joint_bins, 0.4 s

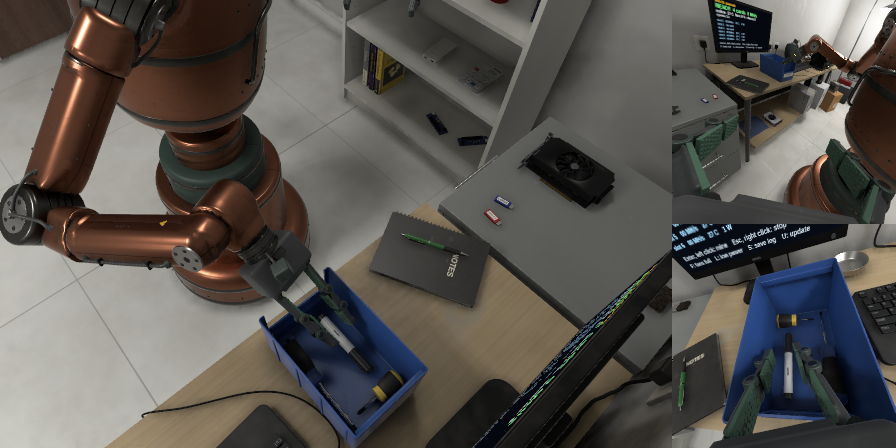R joints -25 41 42 122 -138 66 23, 404 -626 86, 64 -35 -69, -54 -84 -7, 34. L joints 24 46 -7 125 112 -78 131, 452 92 197, -15 -91 -39, -98 18 -4, 138. Torso joints 336. Camera 428 -931 857, -4 55 -84, 100 7 0

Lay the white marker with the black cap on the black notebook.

133 127 121 120 122 124 126 52 128 128 128 128 128 128 128 255 128
